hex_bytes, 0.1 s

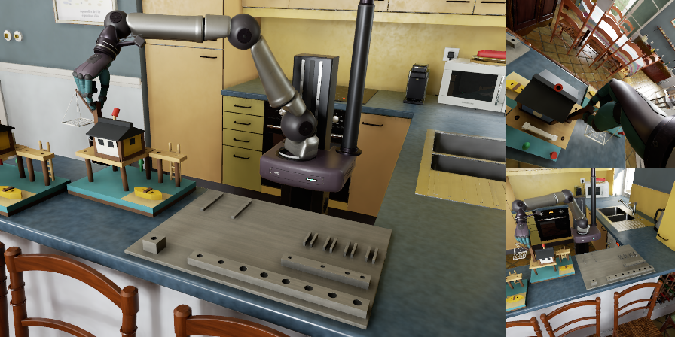R -418 254 1094, -2 100 -2, -45 -3 -89, 3, tips 15 34 124, 16 59 125, 6 45 63, -10 43 56, -22 42 51. Base. Camera 496, 1 36 93, 100 -3 0

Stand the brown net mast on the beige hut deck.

7FF7FE80C800800800FFF800800800800800800800800800800800800800800800800800800
